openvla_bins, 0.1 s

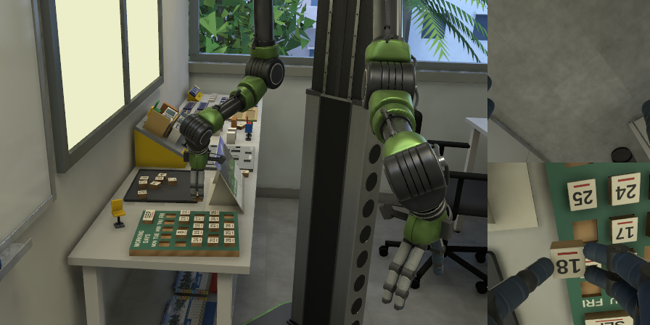R -143 93 1615, -3 94 34, -1 34 -94, 25, tips 0 -22 145, 12 21 146, -12 20 146. L 304 210 896, -3 94 33, 74 -20 64, 126, tips 0 75 145, 12 -74 147, -12 -74 147. Base. Camera 720, 3 -94 -33

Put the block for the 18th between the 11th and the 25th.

128 134 128 128 128 128 21 128 128 128 128 128 128 128 128 128 128 128 128 128 128 128 255 128 128 128 128 128 128 128 128 128 128 128 128
